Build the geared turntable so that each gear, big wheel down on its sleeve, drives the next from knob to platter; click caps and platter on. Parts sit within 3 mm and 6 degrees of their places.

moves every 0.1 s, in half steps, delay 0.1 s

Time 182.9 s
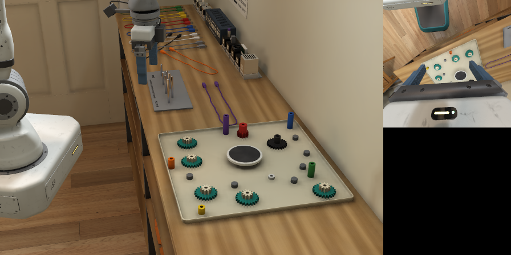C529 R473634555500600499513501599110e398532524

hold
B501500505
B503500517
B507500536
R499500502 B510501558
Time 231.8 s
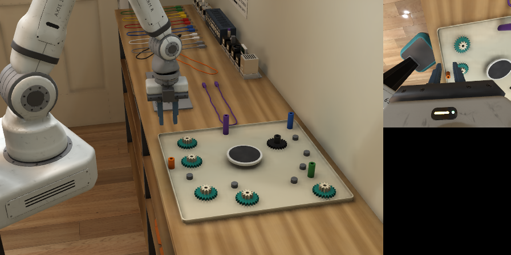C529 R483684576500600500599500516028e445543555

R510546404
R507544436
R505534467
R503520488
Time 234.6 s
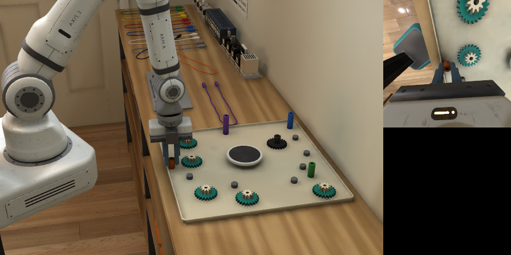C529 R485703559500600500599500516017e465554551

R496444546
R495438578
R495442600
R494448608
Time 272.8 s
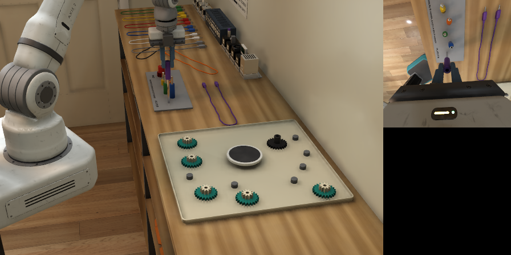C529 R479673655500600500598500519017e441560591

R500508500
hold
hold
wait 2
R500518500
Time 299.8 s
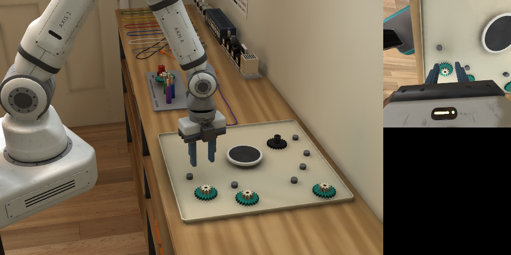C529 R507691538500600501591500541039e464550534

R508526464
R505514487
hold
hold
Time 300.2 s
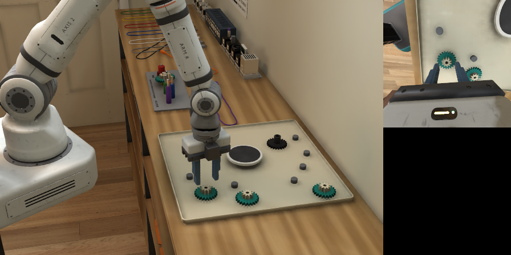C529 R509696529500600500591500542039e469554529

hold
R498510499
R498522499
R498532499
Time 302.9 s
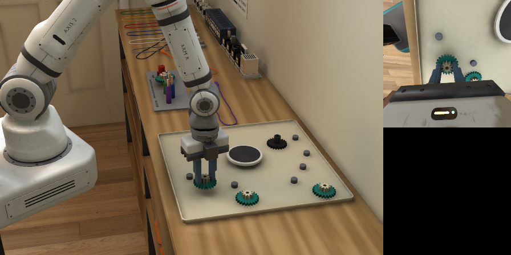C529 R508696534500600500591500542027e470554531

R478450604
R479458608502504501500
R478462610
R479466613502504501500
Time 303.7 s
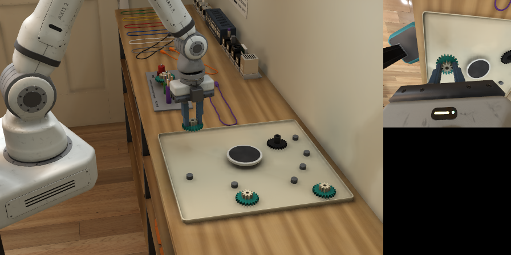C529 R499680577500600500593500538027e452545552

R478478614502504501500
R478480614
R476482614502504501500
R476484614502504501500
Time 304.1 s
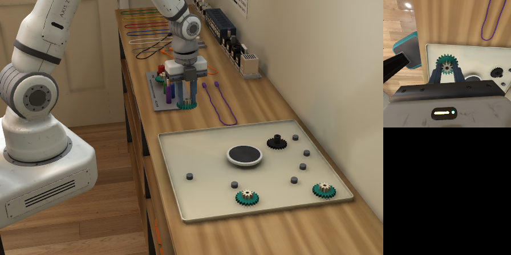C529 R495676600500600500594500535027e448546561

R477486616502504501500
R477488616500504500500
R476492614
R476492614502504501500
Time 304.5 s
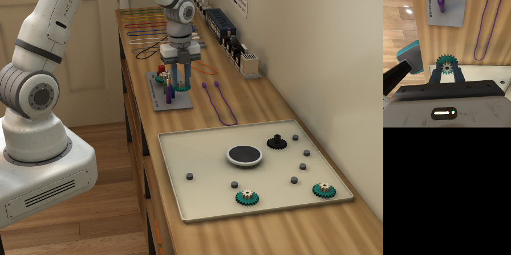C529 R490673623500600499595500532027e445550572

R478494614
R478498614502504501500
R476502614
R476506614500504500500
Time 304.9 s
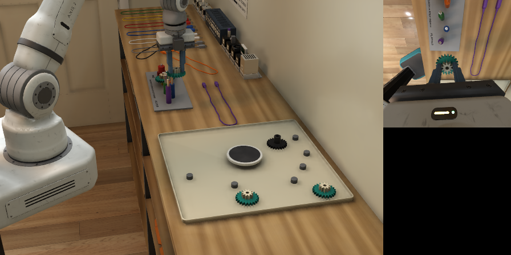C529 R486672647500600500595500530027e444556584

R477510612
R477520612502504501500
R479528608
R482544594
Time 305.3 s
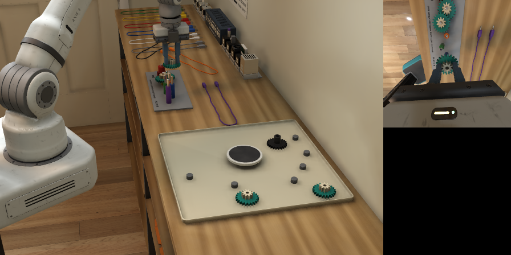C529 R481675670500600500596500528027e443568598

R485554576
R491552546
R495536522
R498518504
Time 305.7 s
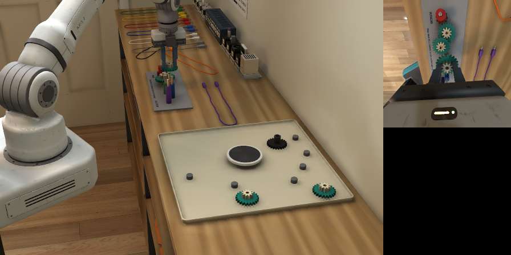C529 R479685683500600500596500528027e444582609

hold
R501500498
hold
hold
hold
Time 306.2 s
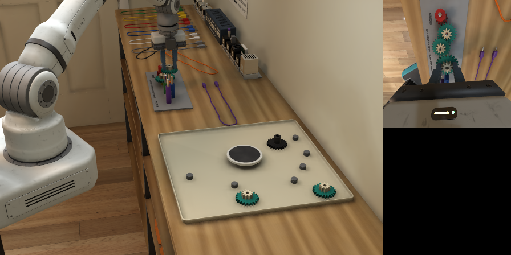C529 R479686684500600500596500528027e444583610

hold
R499502497
R499506497
R498510499
R500510500
R500510500
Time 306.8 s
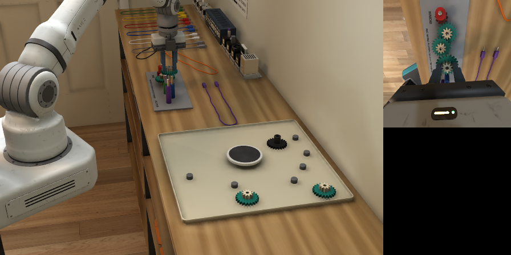C529 R479688683500600500596500528027e444584610

R500510500
R500510500
R500512500
R500510500
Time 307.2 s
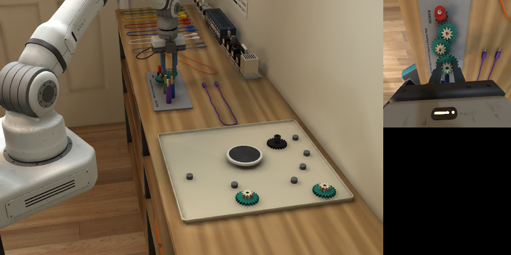C529 R478690683500600500596500528027e444585610

R500510500
R500510500
R500510500
R500510500
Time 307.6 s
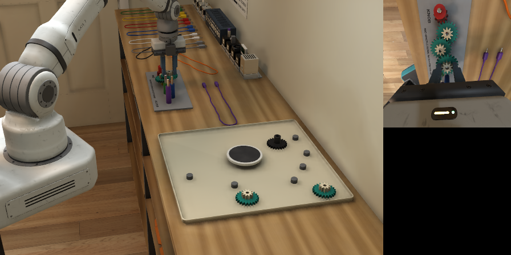C529 R478692683500600500596500528027e444586611

R500510500
R500510500
R500510500
R500510500
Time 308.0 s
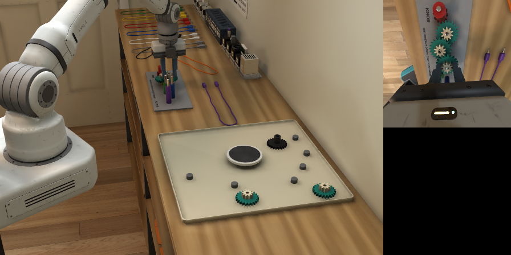C529 R478694683500600500596500528027e445587611

R500508500
hold
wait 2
R500500500500500500514
R500500500500500500512
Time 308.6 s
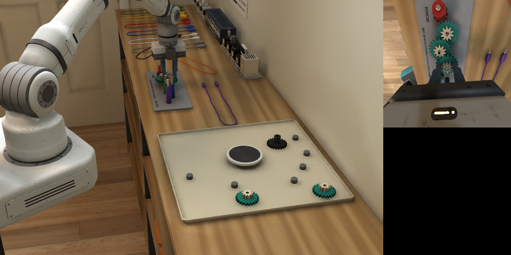C529 R478696683500600500596500528027e445588612

hold
hold
hold
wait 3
R500482500
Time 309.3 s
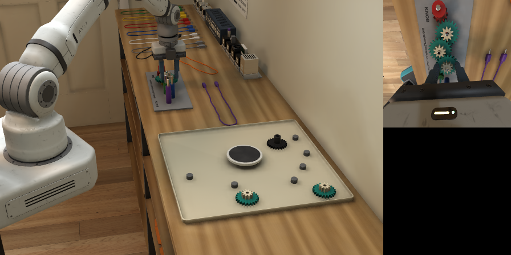C529 R478696683500600500596500528039e445588612

R502460496
R507436477
R517424455
R526430428
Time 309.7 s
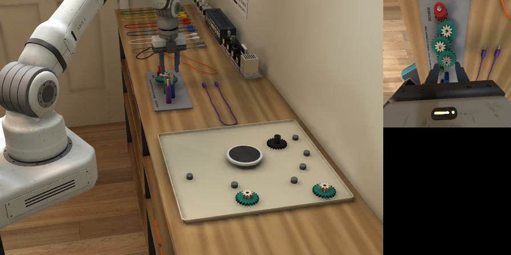C529 R479687680500600500596500528039e444583609

R532448407
R537466396
R538474393
R539482391
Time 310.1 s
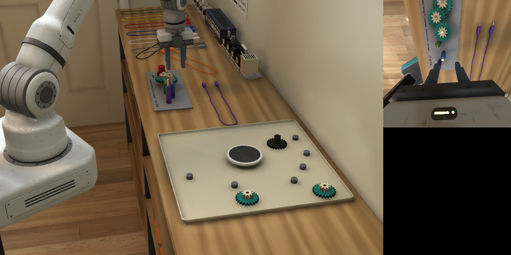C529 R486677662500600501596500528039e446568597

R539488391
R539492391
R539494391
R540498389
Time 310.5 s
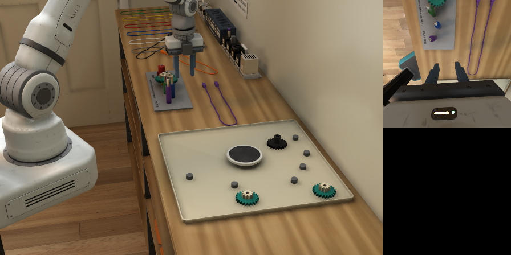C529 R494675640499600501596500528039e448559584

R540500389498502499500
R540502389
R540504389
R538506388
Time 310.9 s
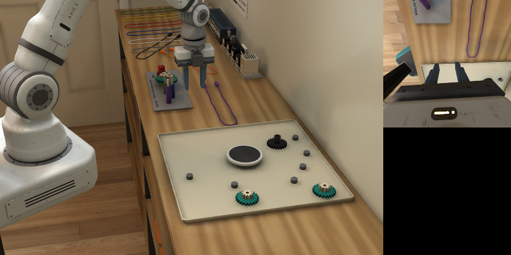C529 R501675620500600501596500527039e451553573

R539508391
R539510391
R540510389
R540512389
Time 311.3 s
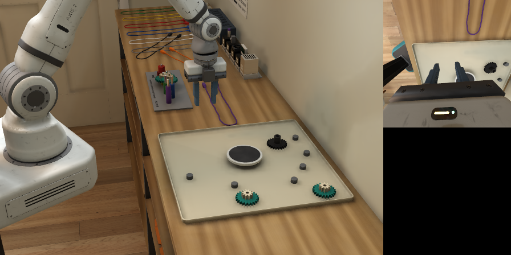C529 R510677595500600501596500527039e455551562

R537514390
R539516391
R539518391
R539518391
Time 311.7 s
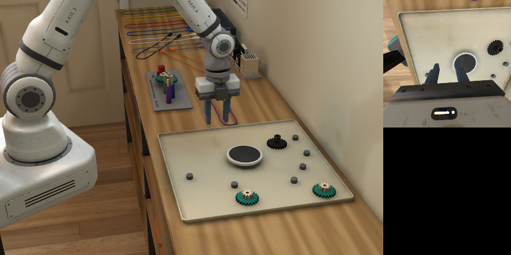C529 R518680572499600501596500527039e461550552

R539520391
R539522391
R537526390
R537528392
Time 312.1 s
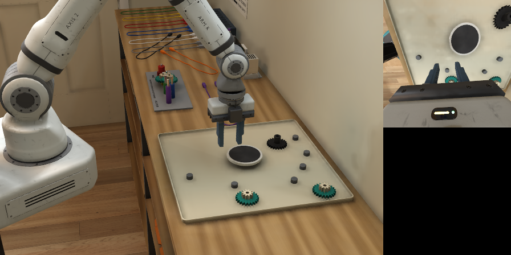C529 R525684550499600501596500527039e467553542

R538532394
R534538404
R531542415
R519538443
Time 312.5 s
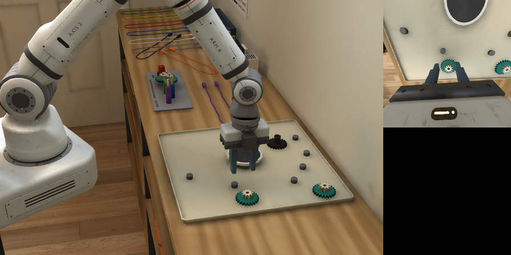C529 R532690532499600501596501527039e475559531

R511530470
R504518491
hold
R500500500499500497500
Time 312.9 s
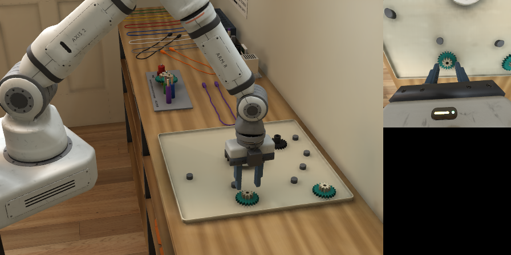C529 R535697524499600501596501527039e480564526

hold
R500498500
hold
hold
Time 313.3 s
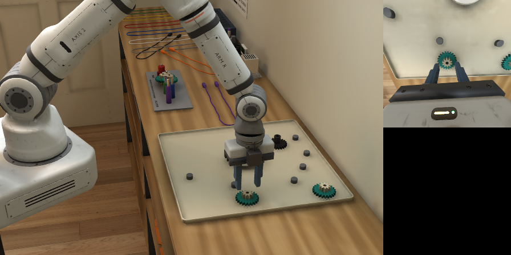C529 R535697524500600500596500527039e479563526

R500510500
R500522500
R501530498
R501532498
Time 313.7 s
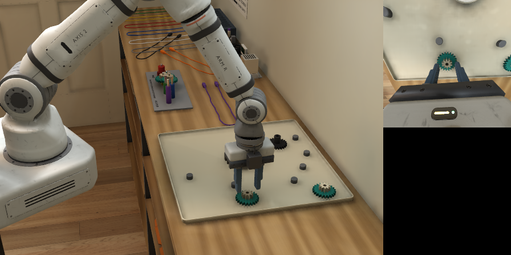C529 R535699524500600500596500527039e481565526

R501526498
R500518500
hold
hold
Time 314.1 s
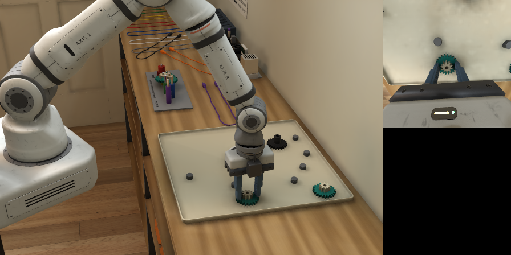C529 R535704523500600500596500527039e483568526

hold
R500500500500500500480
hold
hold
hold
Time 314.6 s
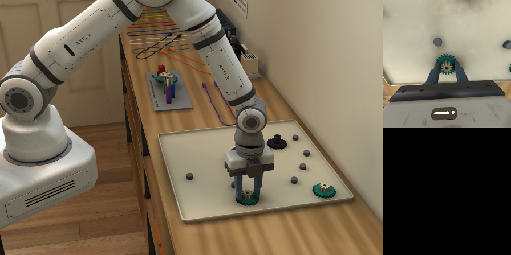C529 R535704523500600500596500527032e484568526

hold
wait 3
R498482506
R494464515
R481446544
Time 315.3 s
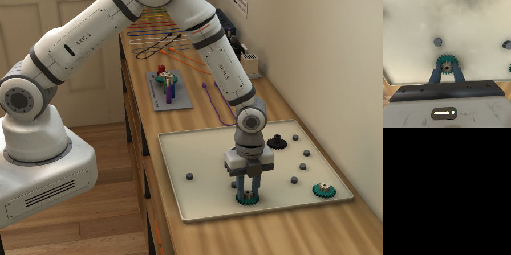C529 R535704523500600500596500527027e483567526

R469442574499502502500
R462444595
R460450600500502500500
R459456604502504501500
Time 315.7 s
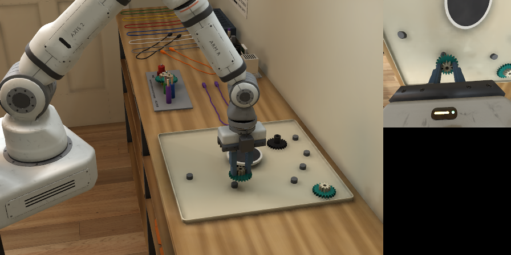C529 R530692537500600500597500526027e475559534

R458460606
R460464607502504501500
R460466607502504501500
R457468608
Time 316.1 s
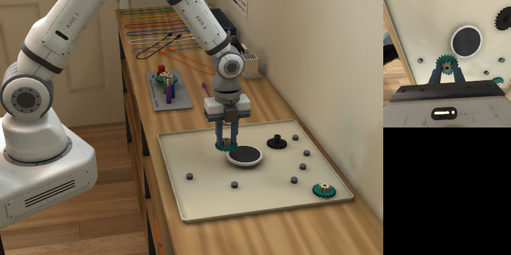C529 R522685555500600500597500524027e466552545

R456470610502504501500
R456472610500504500500
R457474608500504500500
R457474608502504501500
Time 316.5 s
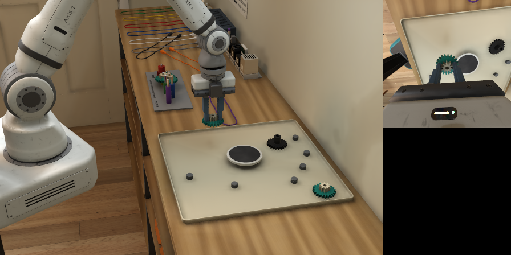C529 R513678580500600500598500521027e457549554

R456476610
R456478610502504501500
R456482610
R456484610501504503500
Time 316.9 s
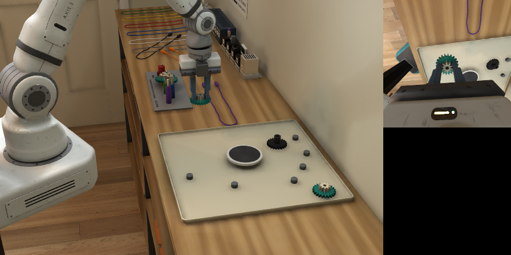C529 R505673599500600500598500519027e451548563

R456484610
R455486611502504501500
R455490611500504500500
R455494611500504500500
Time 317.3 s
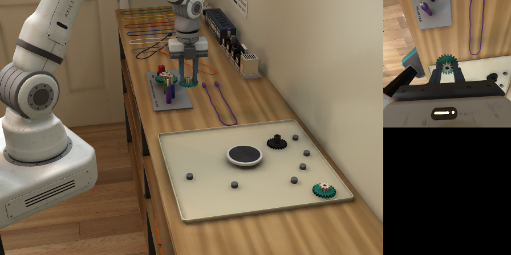C529 R495670624500600500599500516027e447551573

R456498610
R456502610502504501500
R456508610
R457518608502504501500
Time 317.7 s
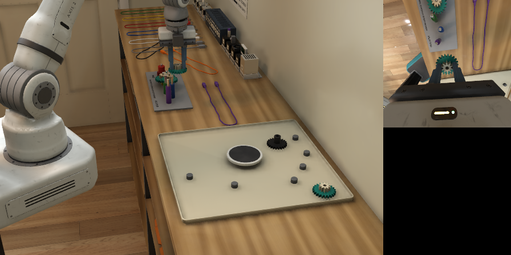C529 R487669647500600499599500514027e444557585

R459530604
R464546591
R470560572
R482556542
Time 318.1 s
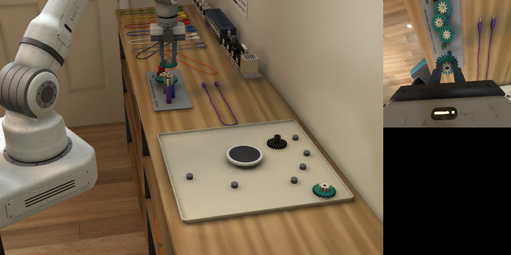C529 R478675668500600499599500512027e442567598

R493540517
R499520502
hold
hold
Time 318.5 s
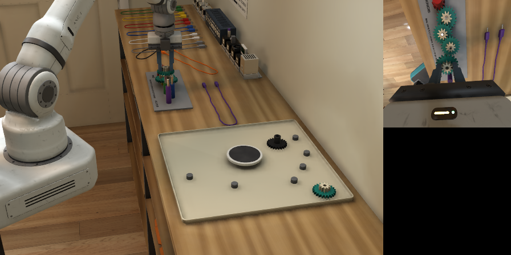C529 R476684673500600500599500512027e442574604

hold
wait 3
R498502499
R498504499
R498508499
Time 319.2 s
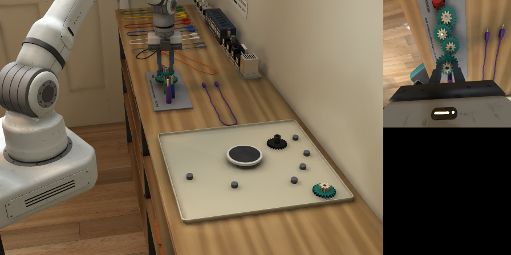C529 R476684673500600500599500512027e442574604

R498508499
R498510499
R500510500
R500510500
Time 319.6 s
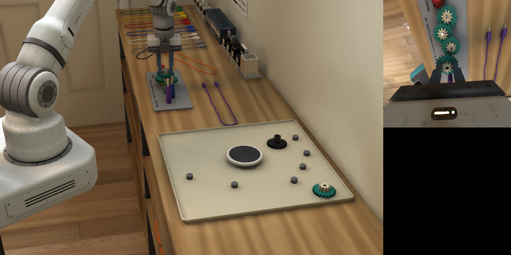C529 R476686673500600500599500512027e442575604

R500510500
R500510500
R500510500
R500510500
